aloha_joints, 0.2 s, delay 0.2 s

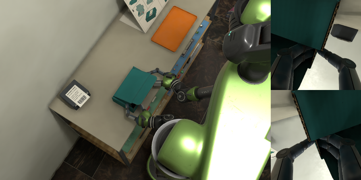R joints -23 -21 67 -115 -54 54, 426 -181 883, 96 26 -7, -25 95 17, 6, tips 0 -12 142, 12 10 143, -12 13 145. L joints -63 -4 53 -84 -83 45, 424 12 884, 97 -25 -7, 23 96 -17, 6, tips 0 12 142, 12 -10 143, -12 -13 145. Torso joints 798. Base. Camera 83 360 2325, 23 -28 -93, -84 -54 -5
[-1.103, -0.067, 0.926, -1.460, -1.445, 0.791, 0.05, 0.000, 0.012, 0.142, 0.012, -0.010, 0.143, -0.012, -0.013, 0.145, -0.406, -0.359, 1.161, -2.008, -0.939, 0.938, 0.05, 0.000, -0.012, 0.142, 0.012, 0.010, 0.143, -0.012, 0.013, 0.145, 0.798, 0.000, 0.000, 0.000]

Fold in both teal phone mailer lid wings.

[-1.102, -0.067, 0.927, -1.460, -1.443, 0.789, 0.07, 0.000, 0.013, 0.142, 0.012, -0.011, 0.143, -0.012, -0.014, 0.145, -0.406, -0.357, 1.160, -2.007, -0.937, 0.936, 0.07, 0.000, -0.012, 0.142, 0.012, 0.011, 0.143, -0.012, 0.013, 0.145, 0.798, 0.000, 0.000, 0.000]
